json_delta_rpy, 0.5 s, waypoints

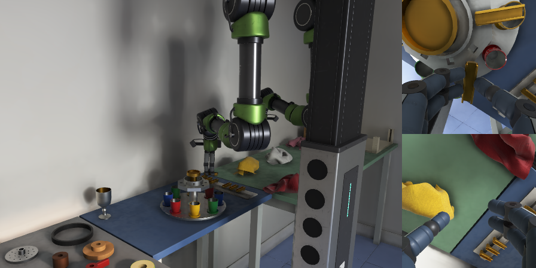R 389 -376 1003, 0 0 -100, -65 76 0, 47, tips 0 -33 146, 12 31 147, -12 31 147. L 375 19 945, -4 5 -100, 52 -85 -6, 10, tips 0 14 145, 12 -12 146, -12 -13 146. Base. Camera -530 1118 1410, 64 -74 -21, -75 -66 1

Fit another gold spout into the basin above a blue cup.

{"right": {"position": {"x": 0.0, "y": 0.1, "z": 0.1}, "thumb": {"thumb_x": 0.0, "thumb_y": -0.1, "thumb_z": 0.0}, "index": {"index_x": 0.0, "index_y": 0.5, "index_z": 0.0}, "middle": {"middle_x": 0.0, "middle_y": 0.1, "middle_z": -0.1}}, "left": {"position": {"x": -15.5, "y": 22.1, "z": -6.0}, "rotation": {"roll": 0.7, "pitch": -0.7, "yaw": 14.2}, "grip": 0.00, "thumb": {"thumb_x": 0.0, "thumb_y": -10.4, "thumb_z": -3.8}, "index": {"index_x": 0.0, "index_y": 8.4, "index_z": -3.9}, "middle": {"middle_x": 0.0, "middle_y": 7.8, "middle_z": -3.0}}}
